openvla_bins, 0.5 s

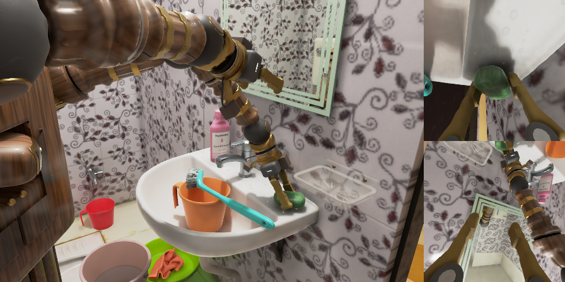R 95 -117 615, 55 13 83, -80 -22 56, 60. L 212 157 860, 43 89 15, 39 -33 86, 52. Camera 1182, 0 -93 -36

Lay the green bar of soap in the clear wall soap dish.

128 128 128 128 128 128 152 105 68 115 127 158 140 108
